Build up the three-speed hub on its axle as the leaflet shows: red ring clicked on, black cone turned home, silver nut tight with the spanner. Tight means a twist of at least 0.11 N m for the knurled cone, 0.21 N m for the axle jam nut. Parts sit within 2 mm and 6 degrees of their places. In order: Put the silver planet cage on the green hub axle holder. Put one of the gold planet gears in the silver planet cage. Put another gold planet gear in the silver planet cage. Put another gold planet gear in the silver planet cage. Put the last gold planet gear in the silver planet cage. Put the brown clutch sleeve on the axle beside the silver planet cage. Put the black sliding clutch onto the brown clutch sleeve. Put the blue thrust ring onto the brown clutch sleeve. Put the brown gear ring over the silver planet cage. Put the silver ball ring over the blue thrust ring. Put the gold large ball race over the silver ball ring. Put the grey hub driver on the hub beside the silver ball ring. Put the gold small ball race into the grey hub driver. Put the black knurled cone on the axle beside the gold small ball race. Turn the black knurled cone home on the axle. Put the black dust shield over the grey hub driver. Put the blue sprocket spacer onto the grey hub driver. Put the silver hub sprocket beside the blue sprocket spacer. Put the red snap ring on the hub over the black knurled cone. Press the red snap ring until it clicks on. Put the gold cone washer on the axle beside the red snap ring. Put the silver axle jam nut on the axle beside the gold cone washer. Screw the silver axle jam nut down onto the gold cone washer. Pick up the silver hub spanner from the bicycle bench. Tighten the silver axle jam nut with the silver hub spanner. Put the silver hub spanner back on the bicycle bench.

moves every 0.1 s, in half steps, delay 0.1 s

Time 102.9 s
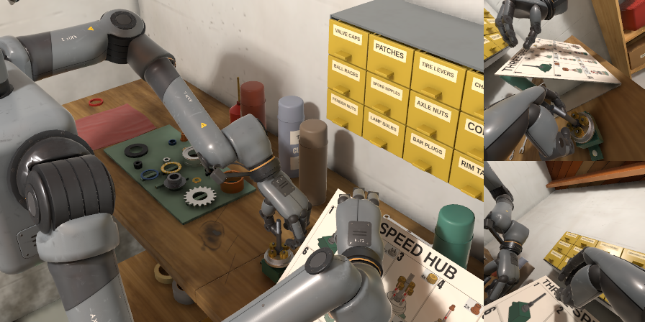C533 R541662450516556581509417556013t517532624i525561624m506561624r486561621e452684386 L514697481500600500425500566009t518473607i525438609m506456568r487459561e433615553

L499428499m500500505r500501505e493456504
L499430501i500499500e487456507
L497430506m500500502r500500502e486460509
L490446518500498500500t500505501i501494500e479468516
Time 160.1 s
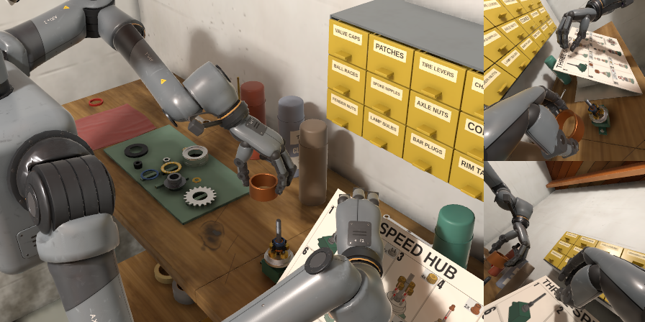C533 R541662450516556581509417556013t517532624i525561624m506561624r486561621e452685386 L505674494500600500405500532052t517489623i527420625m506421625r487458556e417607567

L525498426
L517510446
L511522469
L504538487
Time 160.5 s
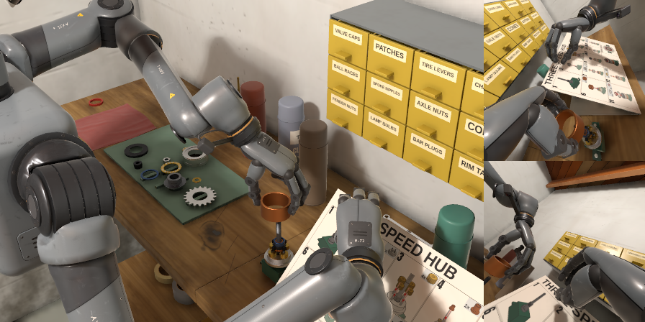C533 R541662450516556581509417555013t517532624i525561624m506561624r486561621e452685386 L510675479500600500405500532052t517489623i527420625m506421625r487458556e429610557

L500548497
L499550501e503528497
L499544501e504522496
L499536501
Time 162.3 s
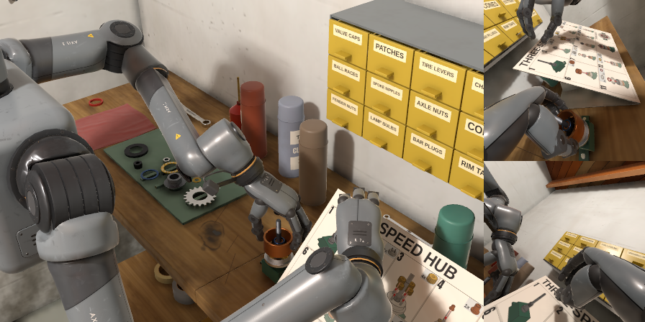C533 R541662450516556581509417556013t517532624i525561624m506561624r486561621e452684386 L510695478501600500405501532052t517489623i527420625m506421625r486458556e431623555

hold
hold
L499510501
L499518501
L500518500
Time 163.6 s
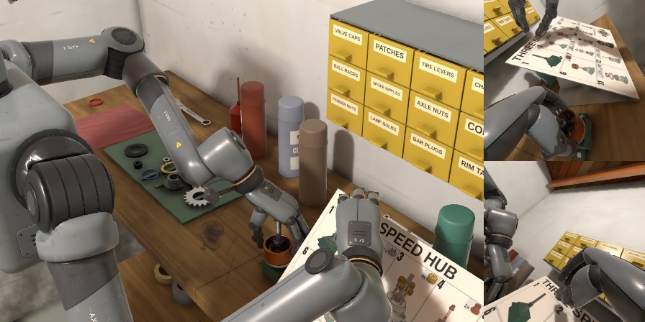C533 R541661450516556581509417556013t517532624i525561624m506561624r486561621e452684386 L510700478501600500405501532051t517489623i527420625m506421624r486457556e431626554

Lt500499500i500500501m500500501r500501500
Lt500501500i500499500m500499501
Lt500502500i500498500m500499500
Lt500502500m500498500
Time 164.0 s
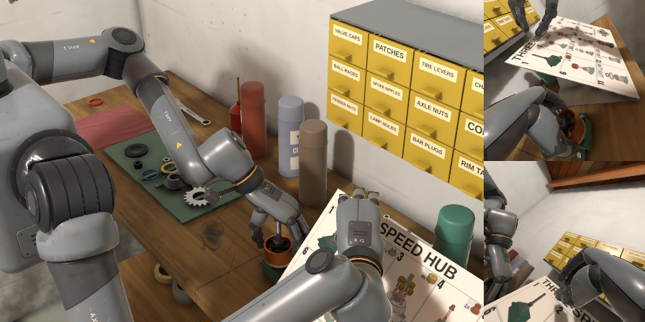C533 R541662450516556581509417556013t517532624i525561624m506561624r486561621e452684386 L510700478501600500405501532054t517490623i527419626m506420625r486458556e431626554

Lt500503500i500497500m500497500
Li500497500m500497500
Lt500501500m500497500r500501503
Lt500499500r500501505
Lr500500507
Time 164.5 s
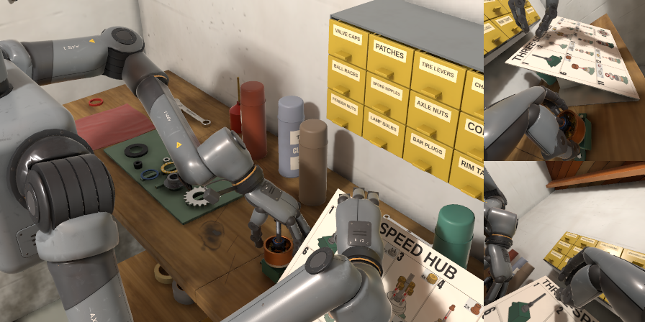C533 R541662450516556581509417556013t517532624i525561624m506561624r486561621e452684386 L510700478501600500405501532061t517493623i527416625m506416625r487459558e431626554

Lr500501506
Lr500501505
hold
L500486500r500500502
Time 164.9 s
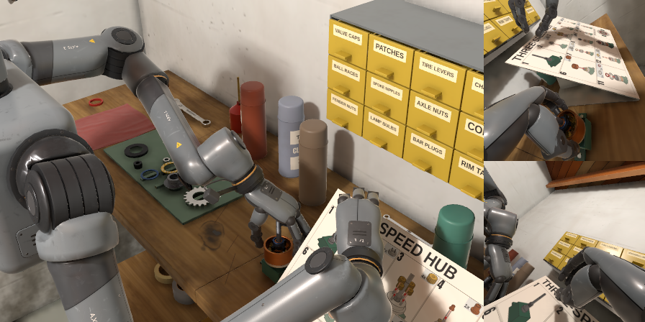C533 R541662450516556581509417556013t517532624i525561624m506561624r486561621e452684386 L510700478501600500405501532060t517492624i527415625m506415625r487460565e431626554

L500464500e500472506
L499444501e503454506
L499432501
L499428499
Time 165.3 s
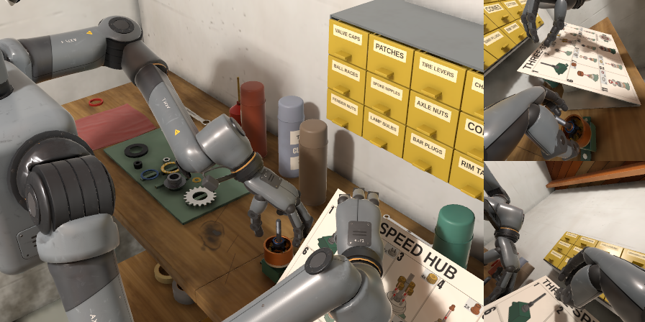C533 R541662450516556581509417556013t517532624i525561624m506561624r486561621e452685386 L510691479501600500405501532060t517492624i527415625m506415625r487460566e431621555

L500426500
L496436507t500505500i501494500m500494500
L489450520t500507500i501493500m500493500
L477468542t500506500
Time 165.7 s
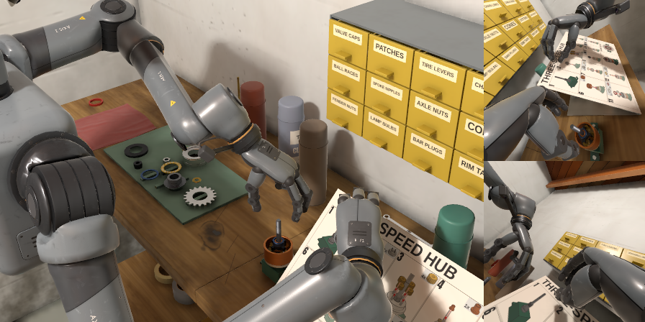C533 R541661450516556581509417555013t517532624i525561624m506561624r486561621e452685386 L510676480501600500405501532065t517494624i527412625m506413625r487460566e429612557

L466484568e446478543
L459498586e431486553
L455506593e422490550
L452514593e420494544
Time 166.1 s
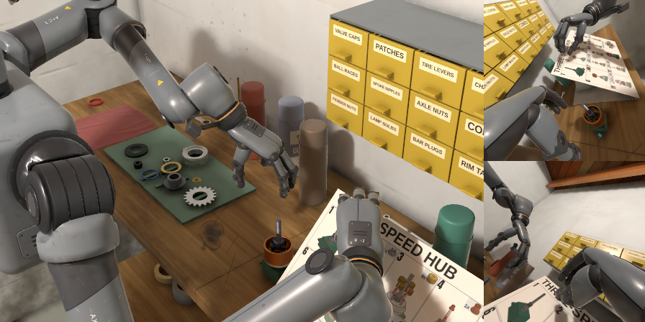C533 R541661450516556581509417555013t517532624i525561624m506561624r486561621e452684386 L502673495501600500405501532073t517498624i528409625m506409625r487460566e418607566

L454520592e421500537
L455522593e417496533
L455528593e418492526
L456526592
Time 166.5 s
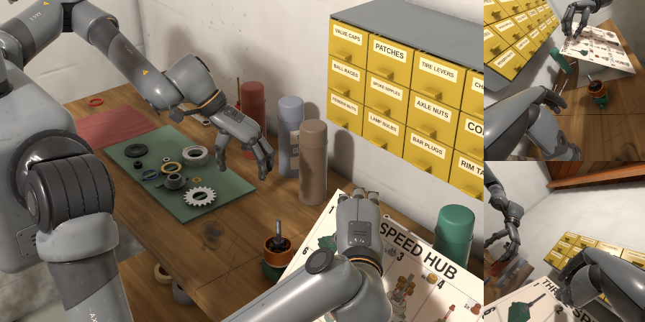C533 R541662450516556581509417555013t517532624i525561624m506561624r486561621e452684386 L492678516501600500405501532073t517498624i528409625m506409625r487460566e400607575

L455524593501498501500
L454526592
L455526593
L456526595
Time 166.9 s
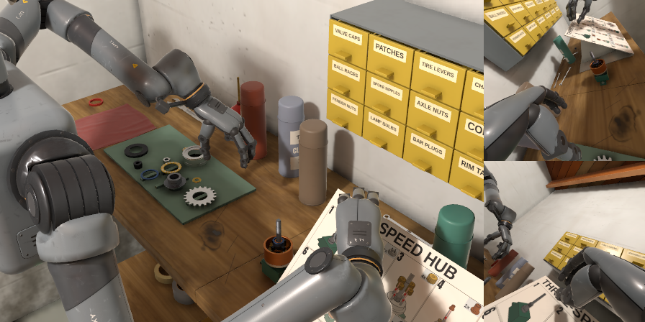C533 R541661450516556581509417555013t517532624i525561624m506561624r486561621e452684386 L483683537501600500405501531073t517498624i528409625m506409625r487460566e384605579

L455526593e446484497
L456526592e453484496
L456524592500498500500e463488494
L455526593
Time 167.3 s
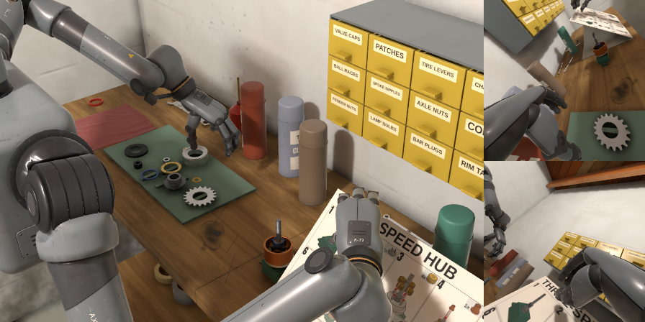C533 R541661450516556581509417555013t517532624i525561624m506561624r486561621e452684386 L474689557501600500405501531073t517498624i528409625m506409625r487460566e372603578

L455524593
L458526588
L463524576501500501500
L470528558
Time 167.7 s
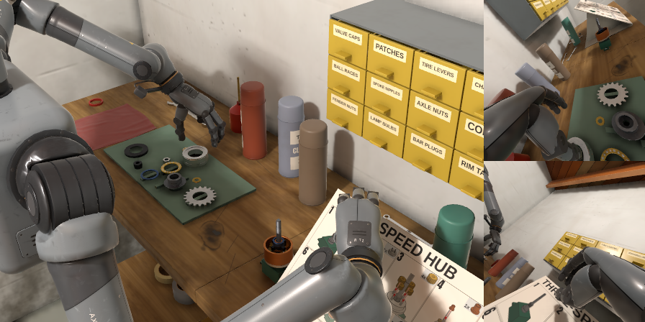C533 R541661450516556581509417556013t517532624i525561624m506561624r486561621e452684386 L464695577501600500405501530073t517498624i528409625m506409625r487460566e365603578

L482532538
L490534521
L496534510
L500524503
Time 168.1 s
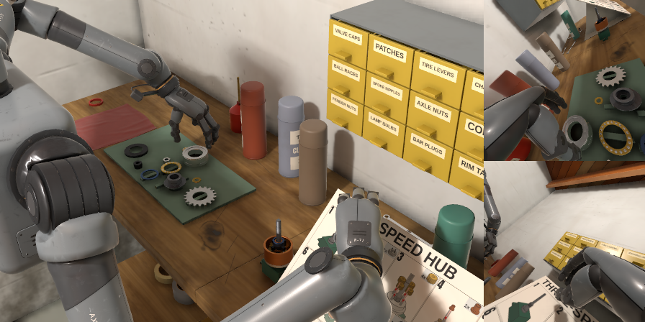C533 R541661450516556581509417556013t517532624i525561624m506561624r486561621e452684386 L461702585501600500405501530073t517498624i528409625m506409625r487460566e364606578

hold
hold
L499500499
hold
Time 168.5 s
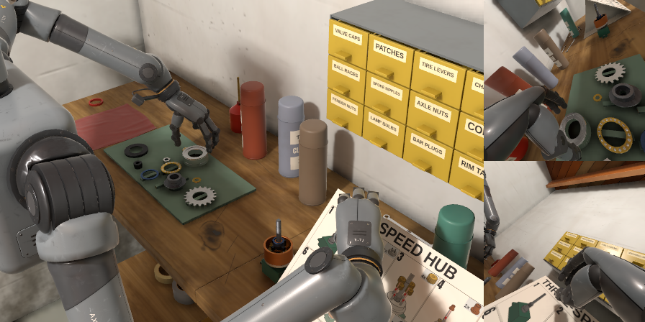C533 R541661450516556581509417556013t517532624i525561624m506561624r486561621e452684386 L461704585501600500405501530073t517498624i528409625m506409625r487460566e365608578

L500500500
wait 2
L500514500
L501526499e514506503
L501528499
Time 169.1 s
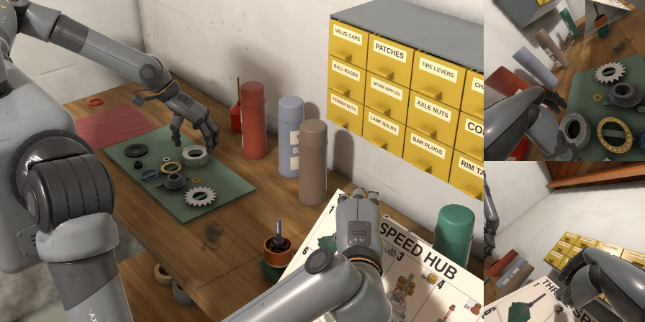C533 R541661450516556581509417556013t517532624i525561624m506561624r486561621e452684386 L461705585501600500405501530073t517498624i528409625m506409625r487460566e366608579

L501520501
L499516501
L499512499
hold
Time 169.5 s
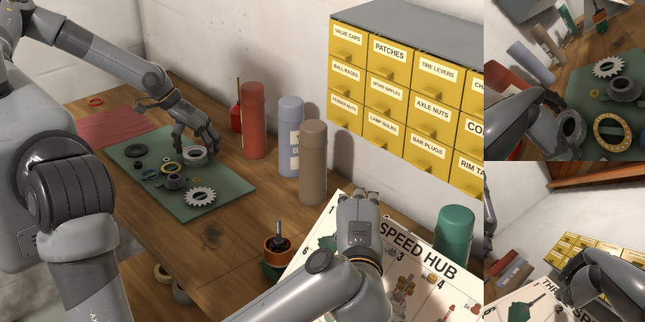C533 R541662450516556581509417556013t517532624i525561624m506561624r486561621e452684386 L461710585501600500405500530073t517498624i528409625m506409625r487460566e368610579

L500502500
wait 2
Lt500497500i500501500m500502500
Lt500495500i500503500m500505500
Lt500495500
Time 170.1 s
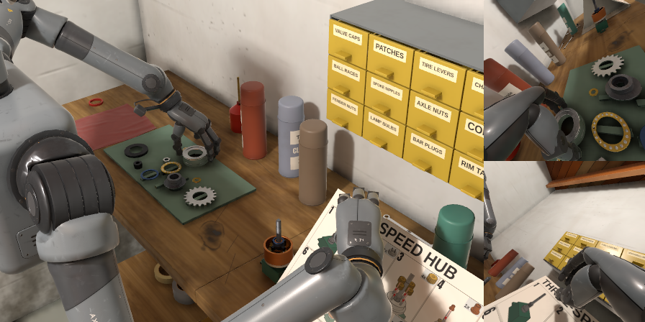C533 R541661450516556581509417556013t517532624i525561624m506561624r486561621e452684386 L461711585501600500405500530073t517498624i528409625m506409625r487460566e368611579

Lt500495500i500503500m500505500
Lt500495500i500503500m500505500
Lt500500501m500505500
Lt500501500i500503500m500505500
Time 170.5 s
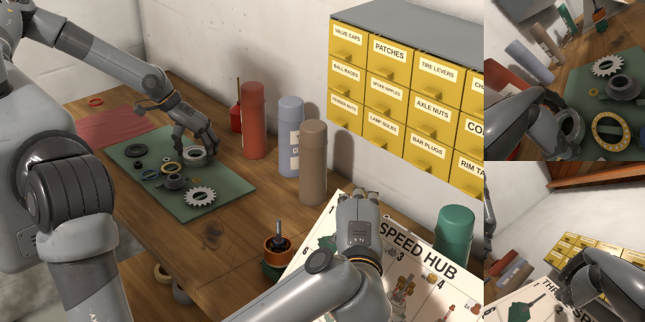C533 R541661450516556581509417556013t517532624i525561624m506561624r486561621e452684386 L461711585501600500405500530063t517493623i527412625m506415625r487460566e368611579

Li500503500m500500499
Lt500502500i500503500
L499500501i500504500
Lt500499500i500499500
Lt501492500i500502500m500504500r500500499
Lt501486500i500505500m500507500r500500497
Lt501483499i499507499m500508499
Lr500500497
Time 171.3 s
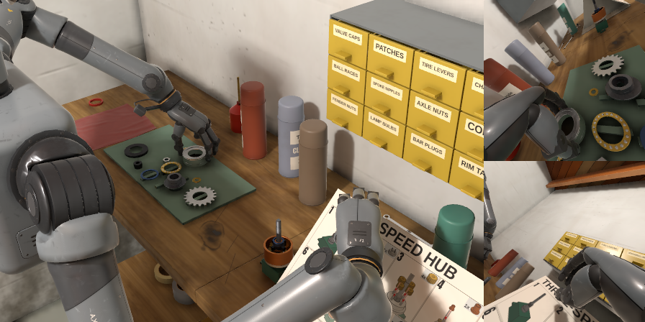C533 R541661450516556581509417556013t517532624i525561624m506561624r486561621e452684386 L461711585501600500405500530060t517492624i527415625m506417624r487459565e368611579

Lt501484499i499508500m500509499r500500497
Li499508500
Lr500500497
Lr500500497
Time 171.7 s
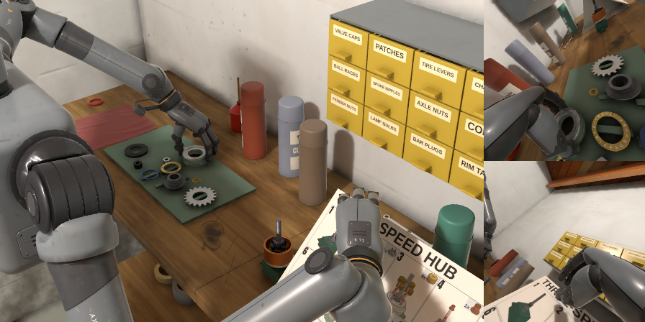C533 R541661450516556581509417556013t517532624i525561624m506561624r486561621e452684386 L461711585501600500405501530059t517491624i527416625m506417625r487459561e368611579

L500498500
L500490500r500499497
L500480500
L500468500
